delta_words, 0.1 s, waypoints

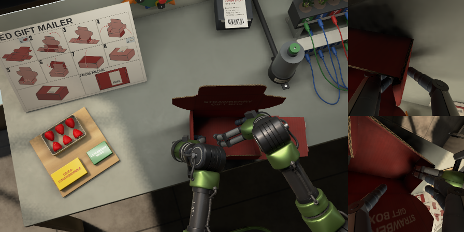R 163 1244 340, -55 83 11, -68 -37 -64, 80, tips 0 -50 146, 12 47 146, -12 47 146. L 52 1331 329, 15 89 44, -98 18 -1, 4, tips 0 10 143, 12 -11 145, -12 -13 145. Base. Camera 2168, 0 95 30, 100 0 0

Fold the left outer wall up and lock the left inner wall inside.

R left 27 up 4 away 12 tipnear 9 cw 8 tipleft 8 close 21t500511500i500489500m500489500 L left 1 down 3 tipaway 0 close 4t500496499i500506498m500511496 B500500500
